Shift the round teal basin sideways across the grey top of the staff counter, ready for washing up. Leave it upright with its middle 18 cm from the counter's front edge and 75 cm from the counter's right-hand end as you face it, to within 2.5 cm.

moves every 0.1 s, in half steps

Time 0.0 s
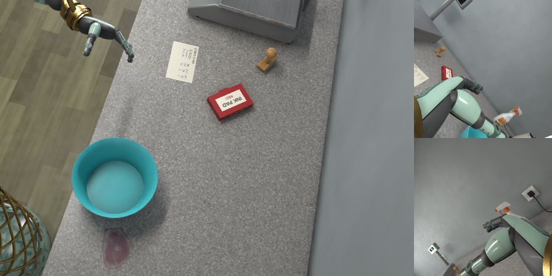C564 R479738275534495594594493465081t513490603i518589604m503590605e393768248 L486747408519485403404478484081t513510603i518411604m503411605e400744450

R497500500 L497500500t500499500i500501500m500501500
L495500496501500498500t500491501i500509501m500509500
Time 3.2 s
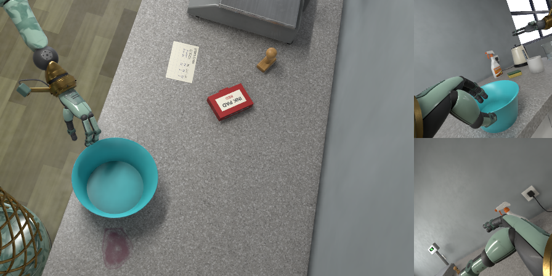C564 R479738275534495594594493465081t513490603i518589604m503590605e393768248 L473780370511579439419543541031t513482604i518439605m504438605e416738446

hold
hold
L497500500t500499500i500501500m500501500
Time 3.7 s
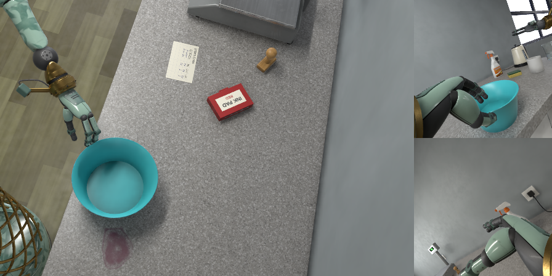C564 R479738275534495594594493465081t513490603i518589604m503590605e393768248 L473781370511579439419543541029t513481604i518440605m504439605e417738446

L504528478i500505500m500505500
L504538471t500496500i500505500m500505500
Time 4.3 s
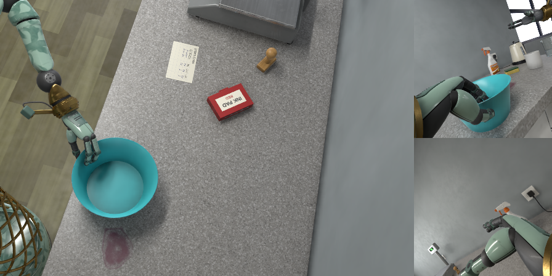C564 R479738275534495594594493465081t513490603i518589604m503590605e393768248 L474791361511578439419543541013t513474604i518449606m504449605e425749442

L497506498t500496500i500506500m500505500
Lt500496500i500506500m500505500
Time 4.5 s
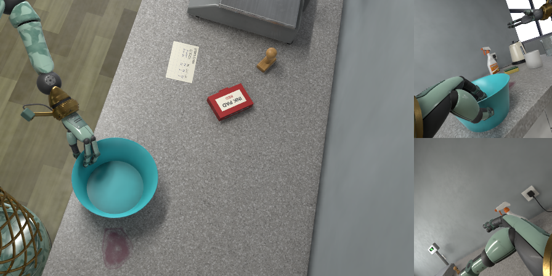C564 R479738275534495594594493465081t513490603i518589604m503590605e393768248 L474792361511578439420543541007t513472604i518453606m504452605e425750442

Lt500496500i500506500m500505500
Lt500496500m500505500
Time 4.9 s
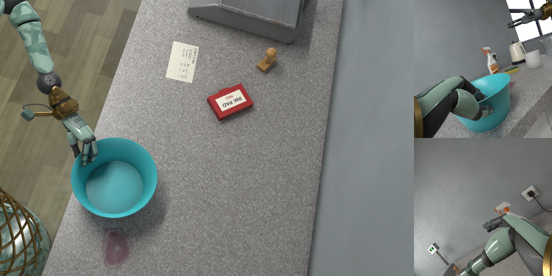C564 R479738275534495594594493465081t513490603i518589604m503590605e393768248 L474792361511578439420543541000t513470605i518457606m504457605e426750442

Lt501485494i499510496m500503498
Lt502479491i498514494m500504497
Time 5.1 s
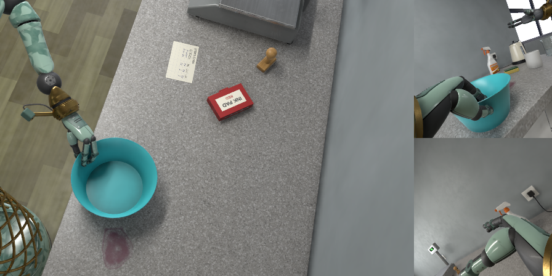C564 R479738275534495594594493465081t513490603i518589604m503590605e393768248 L474792361511578439420543541000t513469605i518457606m504458605e426750442

hold
L501500496t502480492i497516493m501506497
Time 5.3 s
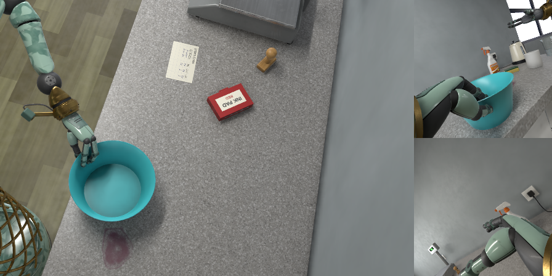C564 R479738275534495594594493465081t513490603i518589604m503590605e393768248 L475792361511578439419543540000t514468604i521458606m503457605e426750442

L507500488t501480491i495514493
L518498476i495513494m500508496
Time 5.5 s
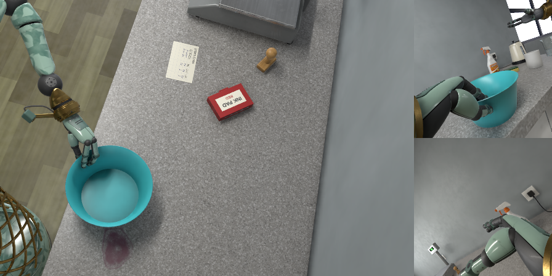C564 R479738275534495594594493465081t513490603i518589604m503590605e393768248 L475792359511578439420543541000t513468604i519458605m504457605e427750441

L527500465
L533500452498500499500
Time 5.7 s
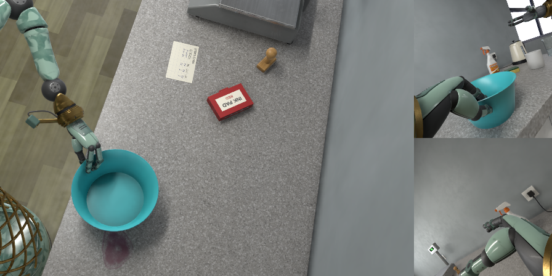C564 R478738275534495594594493465081t513490603i518589604m503590605e393768248 L478792355511578439420543541000t513467604i519458606m503457605e432750438

L538500446497500500500
L539500445497500500500
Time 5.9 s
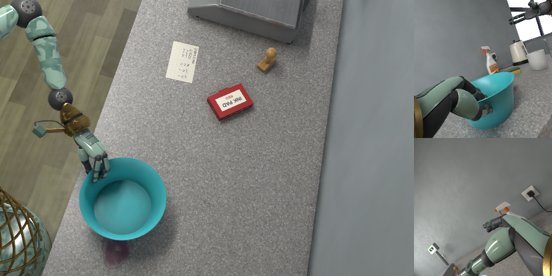C564 R479738275534495594594493465081t513490603i518589604m503590605e393768248 L483792349510578438419543540000t513468604i519458606m502457605e437750432

L537498448
L530498457498500499500
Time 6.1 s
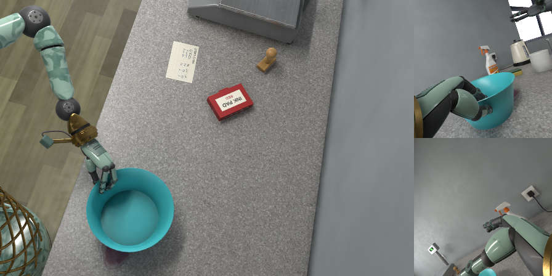C564 R479738275534495594594493465081t513490603i518589604m503590605e393768248 L488792343510577438419543540000t513468604i519458606m502457605e442750427

L523498470
L514500481497500500500
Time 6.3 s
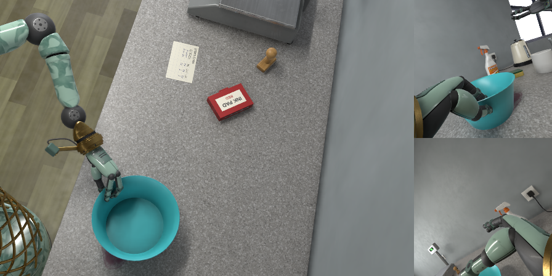C564 R479738275534495594594493465081t513490603i518589604m503590605e393768248 L491792339510577437420543541000t513468604i519458606m502458605e445750423

L506498489
L500498497
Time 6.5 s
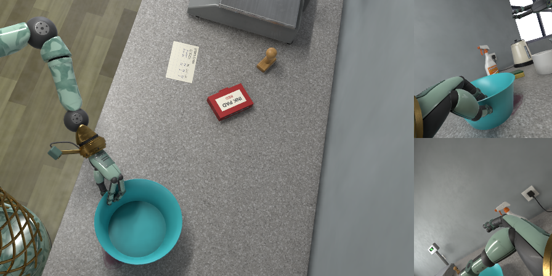C564 R479738275534495594594493465081t513490603i518589604m503590605e393768248 L492792337510577437419543540000t512468604i519458606m502458605e446751421

hold
L499500502
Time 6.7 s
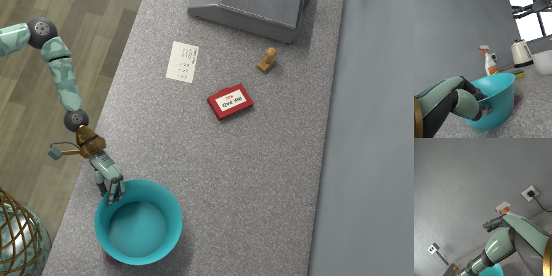C564 R479738275534495594594493465081t513490603i518589604m503590605e393768248 L492792337510577437419544540000t512468604i519458606m502458605e446751421

hold
hold
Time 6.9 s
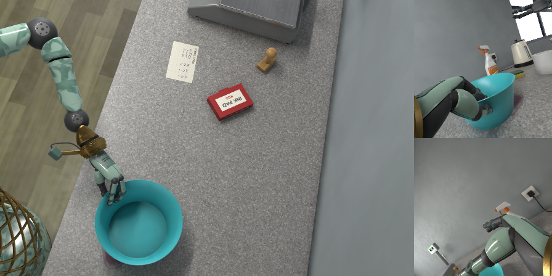C564 R479738275534495594594493465081t513490603i518589604m503590605e393768248 L492792337510577437419544540000t512468604i519458606m502458605e446751421

L500498510
L504498518t503480491i497515493m502508495
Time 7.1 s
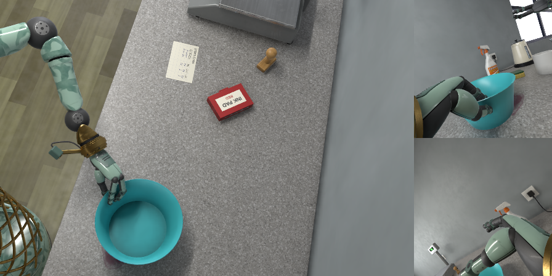C564 R479738275534495594594493465081t513490603i518589604m503590605e393768248 L492792338510577437419544540000t512468604i519458605m502457605e446751422

L505500516
L503500512
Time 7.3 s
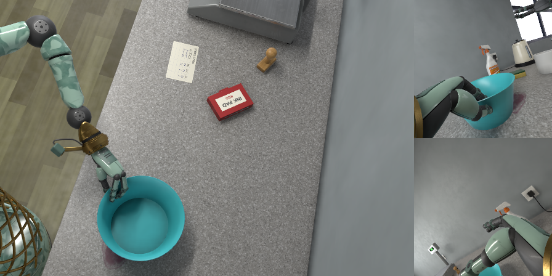C564 R479738275534495594594493465081t513490603i518589604m503590605e393768248 L493792340510577436419544540000t513468604i518458605m503458605e445751422

L501500508
hold
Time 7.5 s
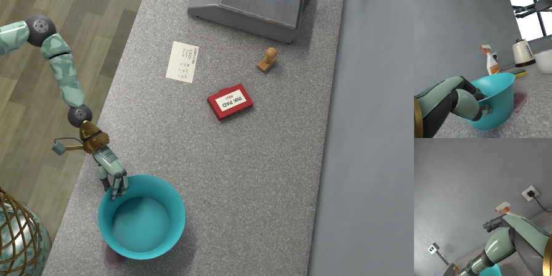C564 R479738275534495594594493465081t513490603i518589604m503590605e393768248 L494792340510577436419544540000t513468604i518458605m503458604e445751423

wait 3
L496498502
hold
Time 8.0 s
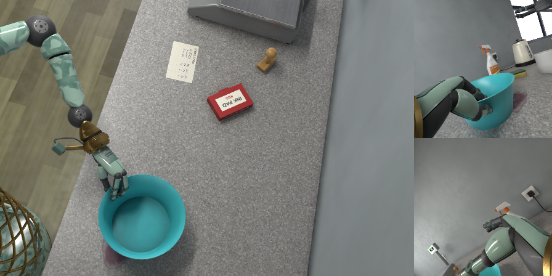C564 R479738275534495594594493465081t513490603i518589604m503590605e393768248 L493792340510577437419544540000t513468604i518458605m503458604e445751423

hold
L496498499t502485494i498511495m501505497
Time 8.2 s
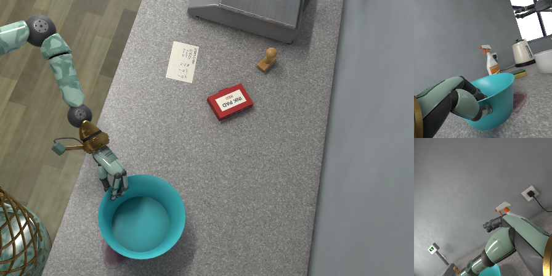C564 R479738275534495594594493465081t513490603i518589604m503590605e393768248 L493792340510577437419544540000t513468604i518458605m503458604e445751423

L495498496t501495498i499504498m500502499
Lt500501500i500499500m500499500
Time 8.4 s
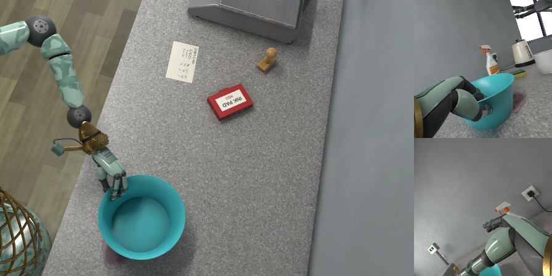C564 R479738275534495594594493465081t513490603i518589604m503590605e393768248 L493792340510577437419544540000t513469604i517458605m503458605e445751422

Lt500502500i501498501m500498500
Lt500503500i501497500m500496500
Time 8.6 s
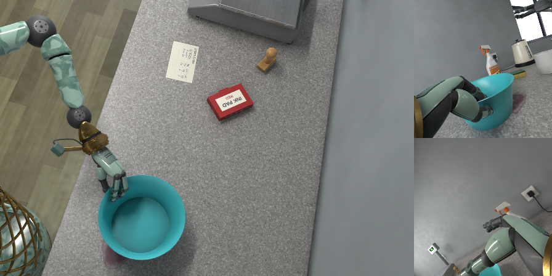C564 R479738275534495594594493465081t513490603i518589604m503590605e393768248 L493792339510577437419544540002t512470604i518456606m503456605e445751422

Lt500504500i500496500m500496500
Lt500511500i500485500m500487500
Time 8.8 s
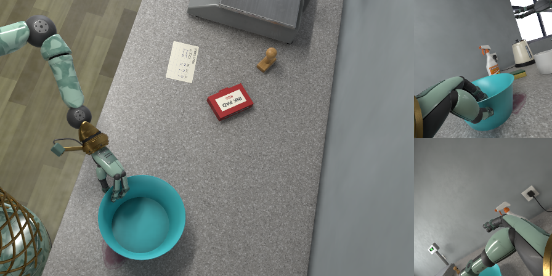C564 R479738275534495594594493465081t513490603i518589604m503590605e393768248 L493792340510577436419544540006t512473604i518454606m503453605e445751422

Lt500518500i500478500m500482501
L497494510t500524500i500474500m500479501
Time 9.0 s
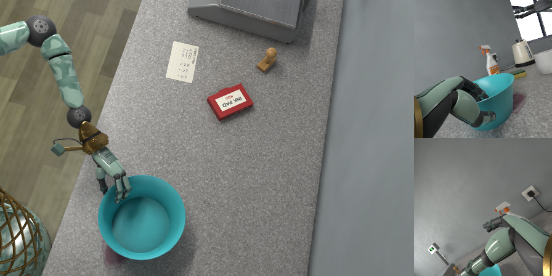C564 R479738275534495594594493465081t513490603i518589604m503590605e393768248 L493792340510577436419544540030t512483605i518440606m503442605e445751422

L497486518t500516500m500483501
L494472528m500487500
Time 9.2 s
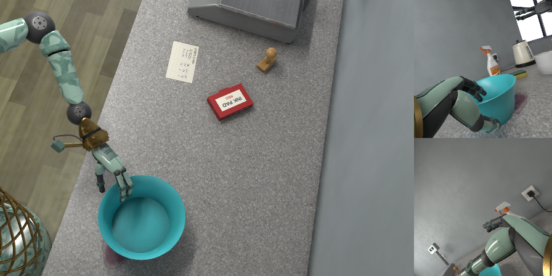C564 R479738275534495594594493465081t513490603i518589604m503590605e393768248 L493790342510577437419544540053t512494605i518428606m503431606e444749424

L491458538
L490442550
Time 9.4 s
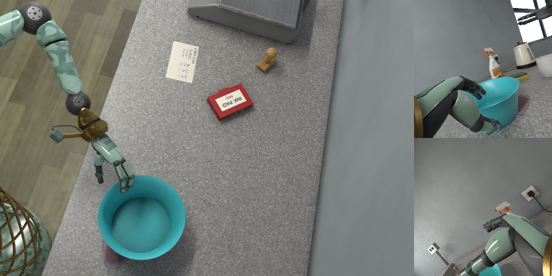C564 R479738275534495594594493465081t513490603i518589604m503590605e393768248 L492784347510577437419544540057t512496605i518426606m503426606e442745427

L489432557
L489432557
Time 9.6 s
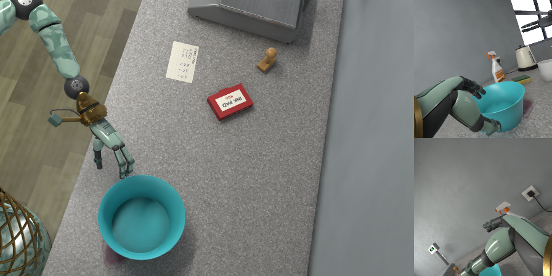C564 R479738275534495594594493465081t513490603i518589604m503590605e393768248 L491776353510577436419544540057t512496604i518426606m503426605e438738431

L489438552m501500500
L491454538
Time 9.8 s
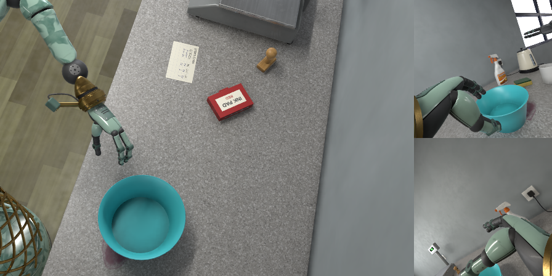C564 R479738275534495594594493465081t513490603i518589604m503590605e393768248 L490770358510576436419544540058t512496604i518426606m503426605e433732434

L495470526
L496484515
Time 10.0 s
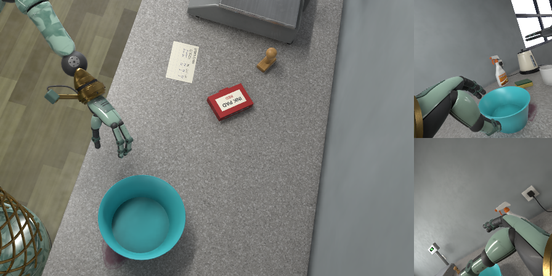C564 R479738275534495594594493465081t513490603i518589604m503590605e393768248 L490767360510577436419544540058t512496604i518426606m504426605e431729435

hold
hold
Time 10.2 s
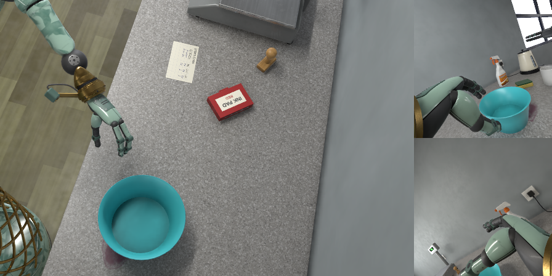C564 R479738275534495594594493465081t513490603i518589604m503590605e393768248 L490767360510577436419544540058t512496604i518426606m504426605e430729435

hold
hold
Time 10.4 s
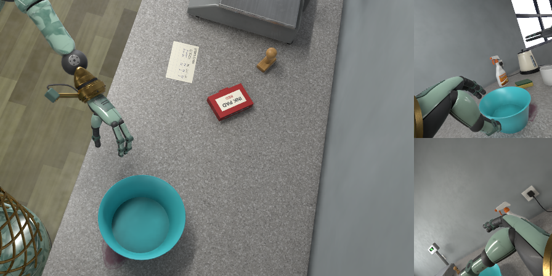C564 R479738275534495594594493465081t513490603i518589604m503590605e393768248 L490767360510577436419544540058t512496604i518426606m504426605e430729435

hold
hold
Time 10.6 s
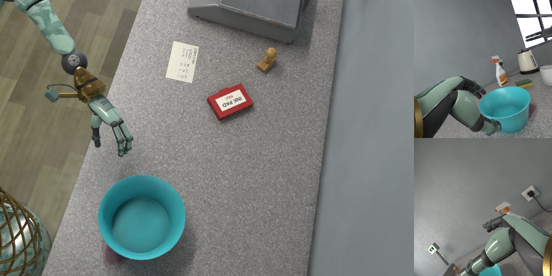C564 R479738275534495594594493465081t513490603i518589604m503590605e393768248 L490767360510577436419544540058t512496604i518426606m504426605e430729435

hold
hold
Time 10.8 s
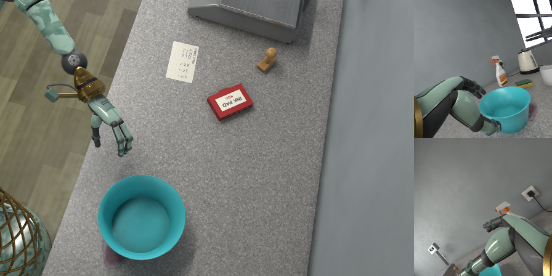C564 R479738275534495594594493465081t513490603i518589604m503590605e393768248 L490767360510577436419544540058t512496604i518426606m504426605e430729435

done
